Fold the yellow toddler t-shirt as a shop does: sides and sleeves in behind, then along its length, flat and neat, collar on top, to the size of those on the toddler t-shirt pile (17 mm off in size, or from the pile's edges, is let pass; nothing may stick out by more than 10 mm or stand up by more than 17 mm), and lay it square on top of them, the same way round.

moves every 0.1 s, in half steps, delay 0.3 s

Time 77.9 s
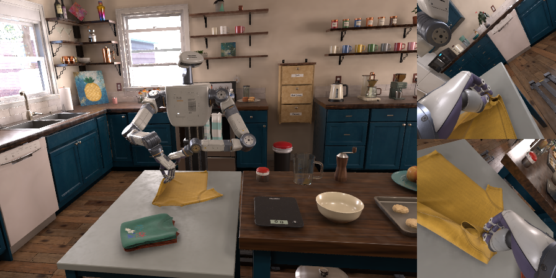C515 R441643590474597501596526494000t516551619i522562626m503555625r487551622l473554609e387597656 L439657665467594502594533494000t513449619i523442626m503440626r487449622l472447609e558623672

R525516498501498504500 L508504499501500506500
R523520498499498504500 L506504499501500506500
R523524498499500506500 L506506499501500506500
R520526500499500506500 L506506499499500506500
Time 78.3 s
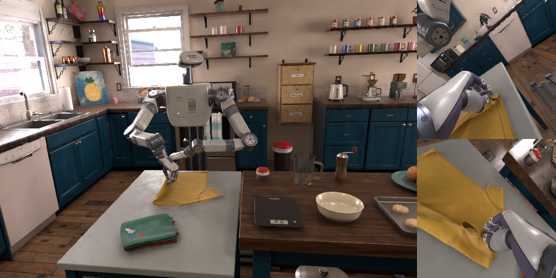C515 R444646590472596502596528494000t516551619i522562626m503555625r487551622l473554609e390597655 L440658665465594502594535495000t513449619i523442626m503440626r487449622l472447609e560622673

R520526500501500506500 L506506499499498508500
R518528499 L506508501501498508500
R516526499499500504500 L504508501501500506500
R510528500499500504500 L504508499501500506500
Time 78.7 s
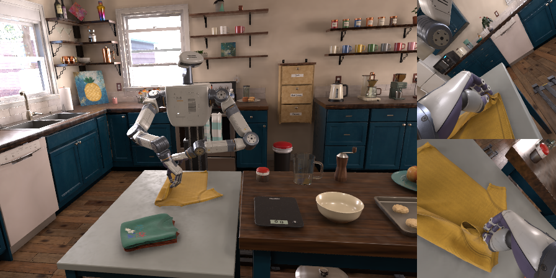C515 R449651590468595502595532495000t516551619i522562626m503555625r487551622l473554609e395598654 L441659664461592502592540495000t513449619i523442626m503440626r487449622l472447609e563621673

R508528501499498506500 L502506498501500506500
R506526501 L502508500501500506500
R504524501501500504500 L502506500
R502520498 L502506500499500504500
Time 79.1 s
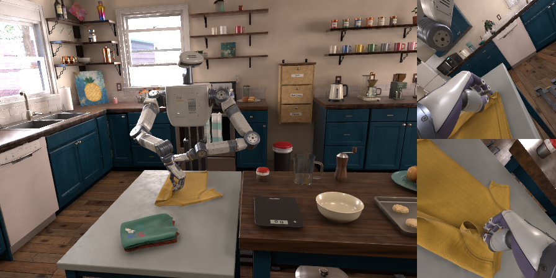C515 R452656589465594502594535495000t516551619i522562626m503555625r487551622l473554609e400599653 L442660664456590502590544495000t513449619i523442626m503440626r487449622l472447609e565620674

R502512500500500502500
hold
hold
hold
